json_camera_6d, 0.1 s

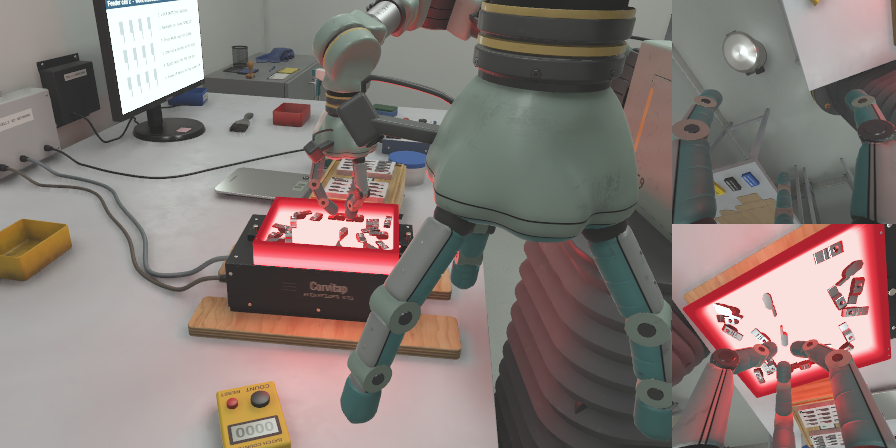R 14 -29 833, 0 90 44, -50 -38 78, 18, tips 0 -17 146, 15 8 147, -15 8 147. L 86 70 293, -2 89 45, 5 -45 89, 142, tips 0 82 147, 71 -41 147, -71 -41 147. Base. Camera 517, 2 -89 -45
{"right": {"position": [0.014, -0.029, 0.833], "rotation": [-0.867, 0.215, -0.449, -0.497, -0.382, 0.779], "gripper": 0.018, "thumb": [0.000, -0.017, 0.146], "index": [0.015, 0.008, 0.147], "middle": [-0.015, 0.008, 0.147]}, "left": {"position": [0.086, 0.070, 0.293], "rotation": [-0.998, -0.043, 0.035, 0.051, -0.446, 0.894], "gripper": 0.142, "thumb": [0.000, 0.082, 0.147], "index": [0.071, -0.041, 0.147], "middle": [-0.071, -0.041, 0.147]}, "base": [0.000, 0.000, 0.000]}

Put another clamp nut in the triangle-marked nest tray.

{"right": {"position": [0.014, -0.022, 0.836], "rotation": [-0.852, 0.212, -0.478, -0.523, -0.393, 0.757], "gripper": 0.018, "thumb": [0.000, -0.018, 0.146], "index": [0.015, 0.009, 0.147], "middle": [-0.015, 0.008, 0.147]}, "left": {"position": [0.085, 0.070, 0.293], "rotation": [-0.998, -0.043, 0.035, 0.051, -0.444, 0.894], "gripper": 0.142, "thumb": [0.000, 0.082, 0.147], "index": [0.071, -0.041, 0.147], "middle": [-0.071, -0.041, 0.147]}, "base": [0.000, 0.000, 0.000]}
